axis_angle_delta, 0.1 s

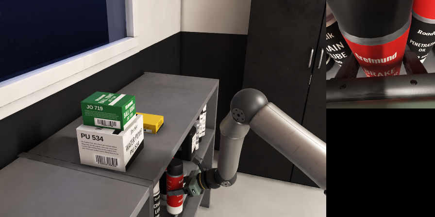R 612 -267 128, 88 0 -47, 0 -100 1, 63. Camera 317 641 877, 32 -86 -39, -94 -35 0

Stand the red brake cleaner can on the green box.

position: -4.8 0.2 1.5; rotation: 0.36 -0.68 0.63 0.2; gripper: 5.7
